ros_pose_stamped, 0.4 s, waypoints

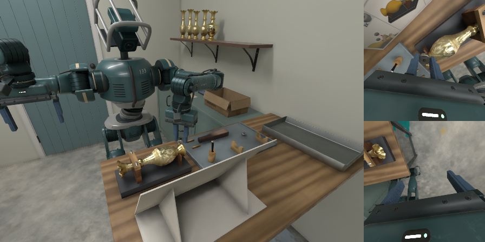R 349 -350 1117, 0 0 -100, 0 -100 0, 110. L 490 85 1011, 0 0 -100, -77 -64 0, 27. Base. Camera 978 -179 1379, -78 42 -46, 47 88 2
right_pose: {position: {x: 0.3492, y: -0.3499, z: 1.1173}, orientation: {x: 1.000, y: 0.000, z: 0.000, w: 0.000}}
right_gripper: {position: 0.1100}
left_pose: {position: {x: 0.4897, y: 0.0849, z: 1.0107}, orientation: {x: 0.906, y: -0.423, z: -0.002, w: 0.001}}
left_gripper: {position: 0.0269}
base: {forward: 0.0000, left: 0.0000, turn_left: 0.000}

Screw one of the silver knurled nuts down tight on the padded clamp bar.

right_pose: {position: {x: 0.3491, y: -0.3499, z: 1.1171}, orientation: {x: 1.000, y: 0.000, z: 0.000, w: 0.000}}
left_pose: {position: {x: 0.4784, y: -0.0777, z: 1.0154}, orientation: {x: 0.973, y: -0.230, z: -0.002, w: 0.001}}
left_gripper: {position: 0.0005}
